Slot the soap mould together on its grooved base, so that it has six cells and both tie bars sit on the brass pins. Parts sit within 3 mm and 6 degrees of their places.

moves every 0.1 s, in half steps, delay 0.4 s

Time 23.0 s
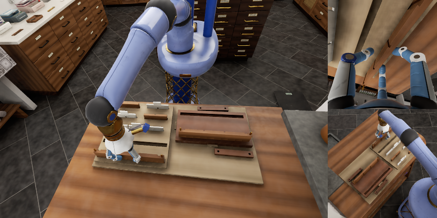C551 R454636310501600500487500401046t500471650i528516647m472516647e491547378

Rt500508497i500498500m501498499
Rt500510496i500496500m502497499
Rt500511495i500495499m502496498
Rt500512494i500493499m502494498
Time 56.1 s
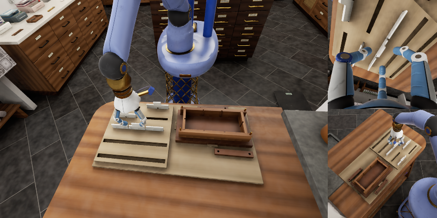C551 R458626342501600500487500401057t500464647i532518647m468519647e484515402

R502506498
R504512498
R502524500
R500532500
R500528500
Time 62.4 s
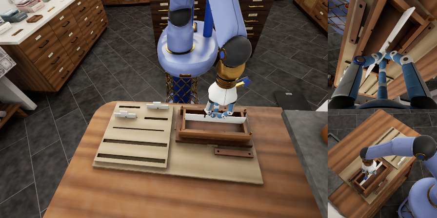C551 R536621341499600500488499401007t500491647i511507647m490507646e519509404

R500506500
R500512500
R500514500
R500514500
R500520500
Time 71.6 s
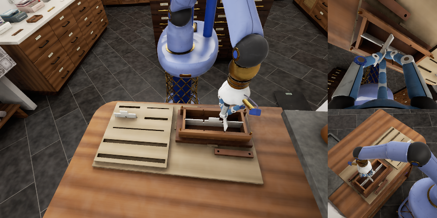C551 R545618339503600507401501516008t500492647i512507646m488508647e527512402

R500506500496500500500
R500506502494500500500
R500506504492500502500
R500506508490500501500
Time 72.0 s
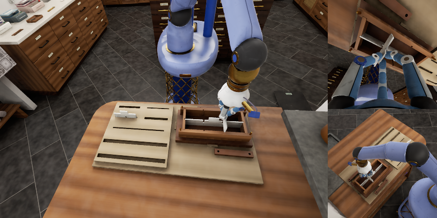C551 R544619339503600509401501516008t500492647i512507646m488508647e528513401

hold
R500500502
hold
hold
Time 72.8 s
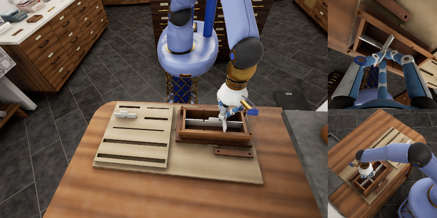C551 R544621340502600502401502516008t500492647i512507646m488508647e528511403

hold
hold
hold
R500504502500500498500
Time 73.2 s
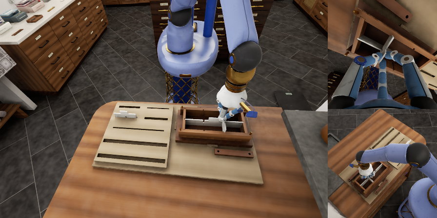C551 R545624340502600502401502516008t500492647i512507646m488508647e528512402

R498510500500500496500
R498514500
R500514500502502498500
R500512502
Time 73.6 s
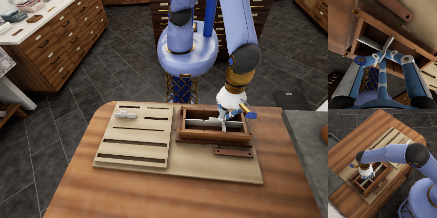C551 R545625340502600502401502516008t500492647i512507646m488508647e529513402

R500510500500500498500
R500506500
hold
hold
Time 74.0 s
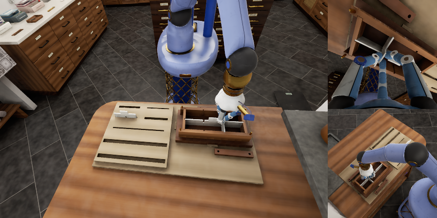C551 R544628340504600503401504516008t500492647i512507646m488508647e528514400

Rt500500499i500500501m500499500
Rt500501500i499500500m501500500
Rt500499500i501500500m499500500
Rt500499500i502500500m498501500
R500498500t500498500i503501500m497501500
R500494500t500497500i503501500m497501500
R500488500t500489500i508504500m492503500
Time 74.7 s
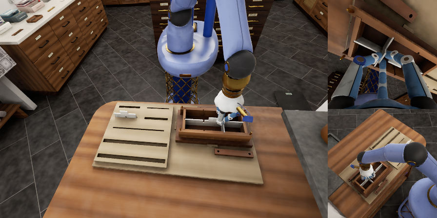C551 R544629340505600503401504516009t500490647i512508647m488508647e528514399

R500478500t500485500i512506500m489506500
R500462500t500486499i511506500m490505500
R496450502500498500500i506503500m494503500
R484458505500492500500i501501500m498501500
R463476508500484502500
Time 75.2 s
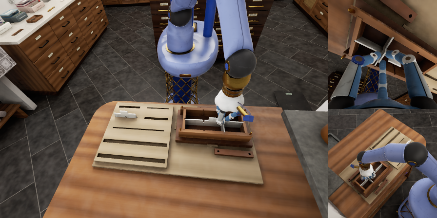C551 R544628340505600503401504516018t500486647i516509647m485510647e528514400

R429492512500470502500
R399498518500454502500
R376500523500446502500
R366498524500442502500
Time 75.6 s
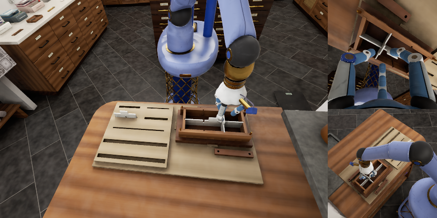C551 R543619340505600502401505514041t500472646i525514647m475514647e526510404

R366498526500440502500
R364500526500438502500
R364500526498438502500
R366500526498440502500
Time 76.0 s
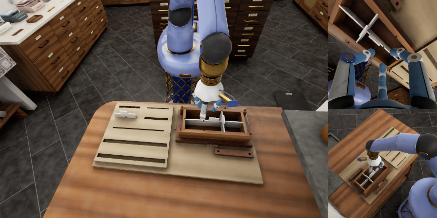C551 R523618344503600503401503483040t500472646i525514647m476515647e516506407

R364500526500440502500
R364500526500438502500
R364504526498438500500
R368510526498440500500
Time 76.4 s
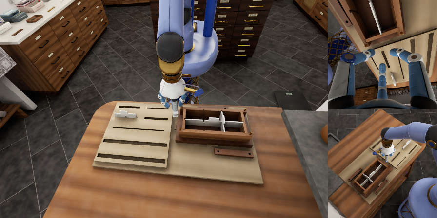C551 R494618349502600502419502442040t500472646i524514647m476515647e503504410

R380524523500448502500
R399538520500454502500
R431536514498468500500
R466524506498484500500
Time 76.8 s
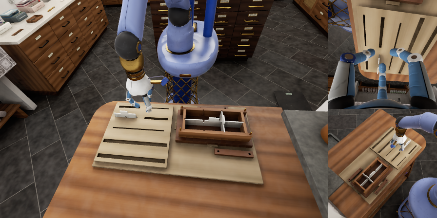C551 R465618354501600501453501412040t500472646i524514647m476515647e489505413

R488510501500494502500
hold
hold
hold
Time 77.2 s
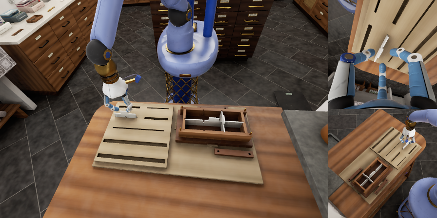C551 R444625358502600500484500401040t500472646i524514647m476515647e476511412

R502506500
R502512500
R502524500
R502532500
R500528500
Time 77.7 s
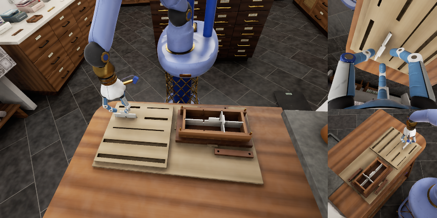C551 R442626358501600500486500401040t500472646i524514647m476515647e475512412

R500516500
R500506500
hold
hold
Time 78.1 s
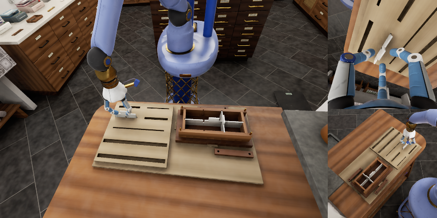C551 R443631359501600500486500401040t500472646i524514647m476515647e473514410

Rt500509500i492495500m508495500
Rt500514502i489494500m511493500
Rt500514501i489493500m511493500
Rt500513500
hold
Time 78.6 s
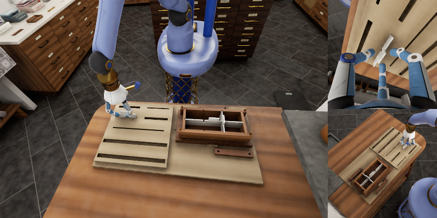C551 R442633359501600500486500401040t500472646i524514647m476515647e473515409

Rt500505499
Rt500504498i498499499m502499499
Rt500506497i497498499m503498499
Rt500507496i496497498m505496498
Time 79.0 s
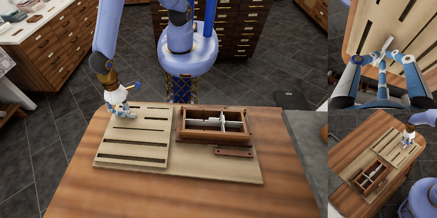C551 R442633359501600500486500401013t500487648i514508647m486508647e473515409

Rt500507496i495496498
Rt500508496i495495497m505494497
Ri495494497m505493496
hold
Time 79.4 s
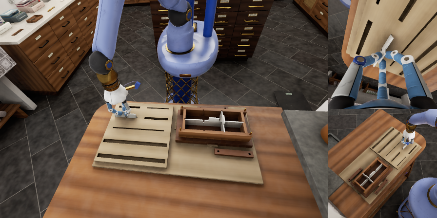C551 R442633358501600500486500401010t500491647i513508647m487508647e473515409

R500494500
R500484500
R500462500
R502442500
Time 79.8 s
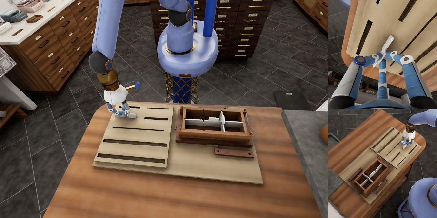C551 R442633359501600500486500401008t500492646i511508647m489507647e473515409

R508428500500496500500
R520426497500490500500
R547440491502476500500
R575462486502460502500
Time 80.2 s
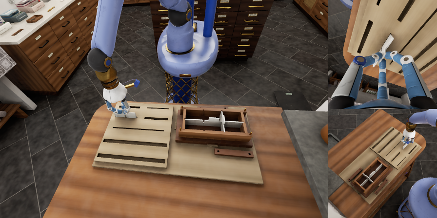C551 R442629358501600500486500401007t500492647i511507647m489507646e474513411

R599480480500446502500
R618492477500438502500e532486508
R624500475500434502500
R626500475500432502500
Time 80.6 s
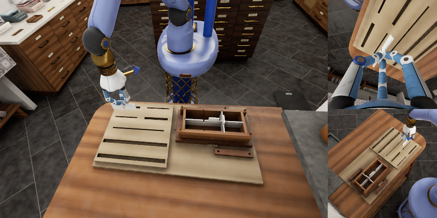C551 R448615358501600500495500400007t500492647i511507647m489507646e480506416

R628500476500432500500
R628500476500434500500
R624500477498434502500
R624500477498434500500
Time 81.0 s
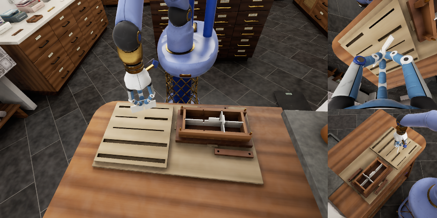C551 R471612353498600499538500408007t500492647i511507647m489507646e488502418

R622500477498434500500
R613502479498440500500
R591508481498452500500
R569516488498464498500
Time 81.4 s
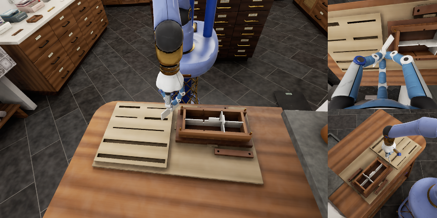C551 R498612348497600497578501438007t500492647i511507647m489507646e495502416

R537518492498480498500
R514516497
R502510500
R500504502500500500500
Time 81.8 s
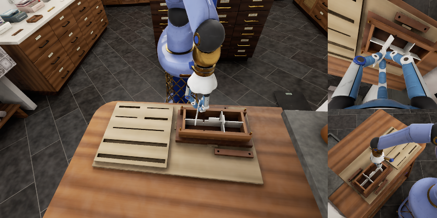C551 R522613344498600496597501477007t500492647i511507647m489507646e500505410

hold
hold
R498502500500498500500
R498506500502496500500
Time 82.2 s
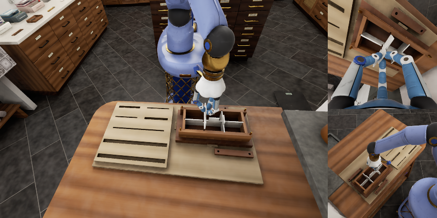C551 R527616343499600495599500486007t500492647i511507647m489507646e501506407

R498508500
R500508500
R500506502
R500506502498500502500
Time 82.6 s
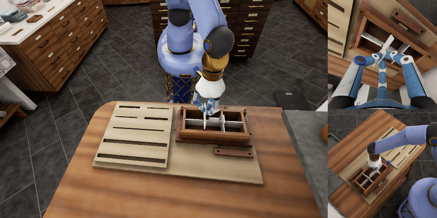C551 R527617343499600495599500487007t500492647i511507647m489507646e501506407

R500506502
R502504502500500500500
R500504502504500500500
R500506498506500498500
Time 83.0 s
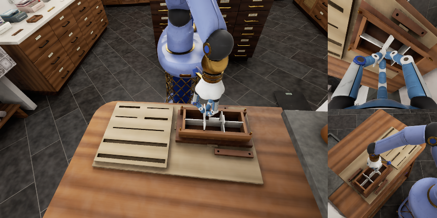C551 R527619343499600496599500488007t500492647i511507647m489507646e501507406

R500508494508500498500
R498508494508500498500
hold
R500500500502500500500
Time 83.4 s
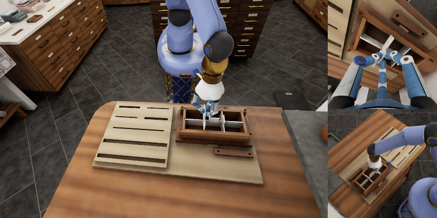C551 R527620344499600497599501488007t500492647i511507647m489507646e501508405

R500498500
hold
R500502500
R500508500
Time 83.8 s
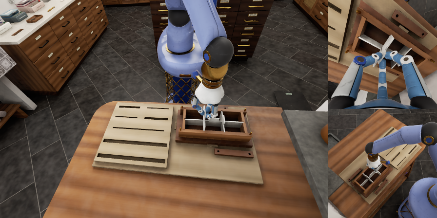C551 R527621343500600501599500488007t500492647i511507647m489507646e500510402

R502516500
R502516500
R500514500
hold
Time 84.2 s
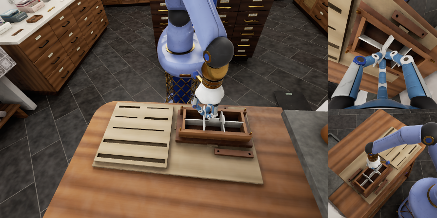C551 R527621343499600501599501488007t500492647i511507647m489507646e500510402

hold
hold
R500504500
R500512500500500498500
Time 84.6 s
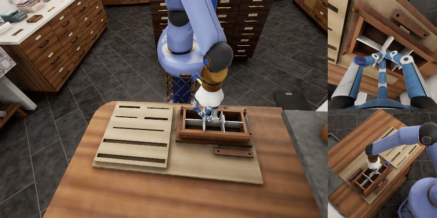C551 R527625343499600501599501488007t500492647i511507647m489507646e500512400

R498514498
R498512498502500498500
R500512500
R500512500
hold
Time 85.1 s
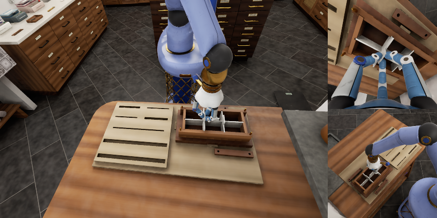C551 R527626343500600501599500488007t500492647i511507647m489507646e500512399

hold
hold
Rt500501500i501500500m499500500
R500498500t500501500i500499500m499500500
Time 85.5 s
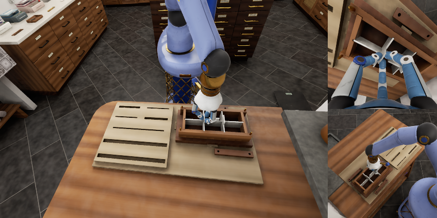C551 R527629342501600502599500488007t500492647i511507647m489507646e500514398

Rt500499500i501500500
R500498500i501500500m499500500
R500496500t500498500i502501500m499500500
R500494500i502501500m498501500
R500490500t500493499i505502500m495502500
R500482500t500487499i509505500m490505500
R500464500t500483500i513507500m486507500
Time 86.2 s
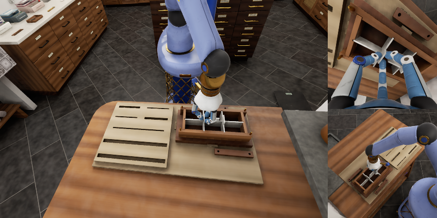C551 R527629342501600502599500488010t500490647i512508647m488508647e500514398

R500448500500498500500t500482500i516508500m484509500
R504452496500492500500t500482500i517509500m483510500
R509466488500482500500t500487500m488507500
R520484471500460500500i506503500m494503500
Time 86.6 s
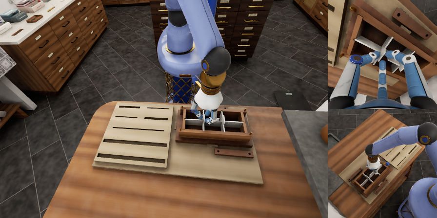C551 R527626342501600502599499488021t500483647i516510647m483510647e500513399

R533496454500436500500m499501500
R544502440500418500500
R550506435498406500500
R552520433498400500500
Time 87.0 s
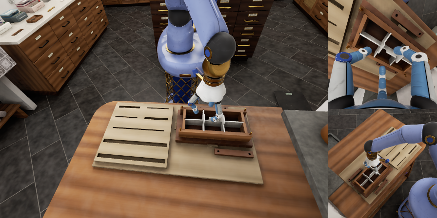C551 R528617341501600502600499495063t500461647i534520647m465520647e499510402

R552536431498400500500
R550556433498406498500
R544568440498414498500
R533570456496434500500
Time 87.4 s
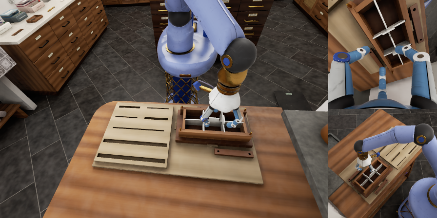C551 R536617330500600502587499550067t500459647i536521647m464521647e500519393

R522560471496458500500
R513540487498480500500
R504522494498494500500
R502508500
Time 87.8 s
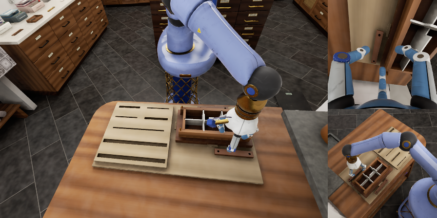C551 R547627316500600502533498594067t500459647i536521647m464521647e505538379

R500502502
hold
hold
R502510500500500498500
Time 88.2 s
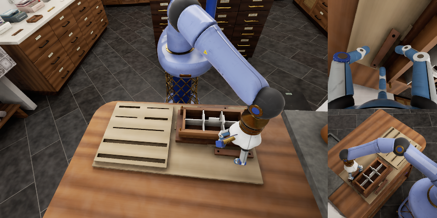C551 R550637311500600501514499599067t500459647i536521647m464521647e509547375

R502520498
R502524498
R502524500500498500500
R500516500
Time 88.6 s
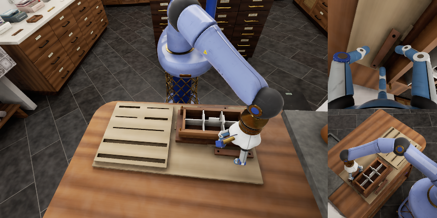C551 R550637312500600501514499599067t500459647i536521647m464521647e508547376

R498508498
R498504496
R498504496
R498504496
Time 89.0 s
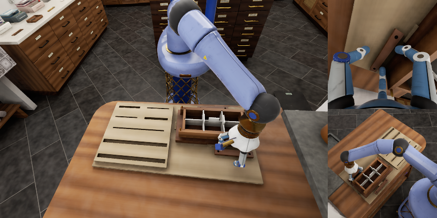C551 R551642311501600501514499599067t500459647i536521647m464521647e509549375

hold
hold
hold
Rt500520500i493496500m507496500
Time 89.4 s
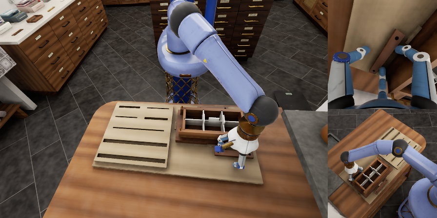C551 R550643311501600501514499599067t500459647i536521647m464521647e509551374

hold
Rt500520499
hold
hold
Rt500503500
